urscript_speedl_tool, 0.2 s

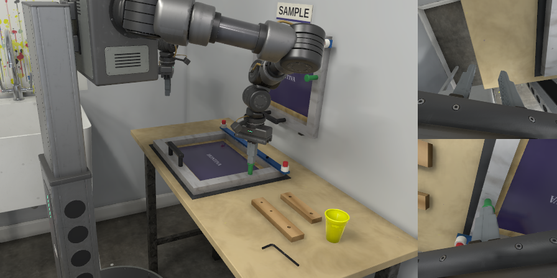R 156 523 1124, 0 100 0, -82 0 58, 0. L -167 431 1610, 0 100 0, 1 0 -100, 40. Base. Camera 602, 1 37 93, 100 -3 0

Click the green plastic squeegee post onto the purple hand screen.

speedl(in_tool([-0.001, 0.001, 0.038, 0.00, 0.00, 0.00]), a=5) # right
rq_move(255) # right
speedl(in_tool([0.000, 0.000, 0.000, 0.00, 0.00, 0.00]), a=5) # left
rq_move(161) # left
set_base([0.000, 0.000, 0.00])
